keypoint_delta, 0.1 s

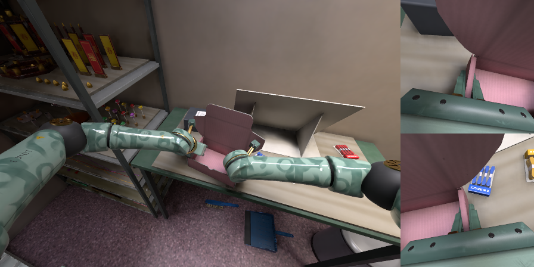R 172 512 350, 30 78 54, 88 -1 -48, 9. L -4 510 447, 31 77 56, 88 -1 -47, 9. Base. Head 11 43. Camera 546, 0 69 73, 100 0 0

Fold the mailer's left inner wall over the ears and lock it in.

R494503508498496502484497514 L487502496482499511496499500 B500500500
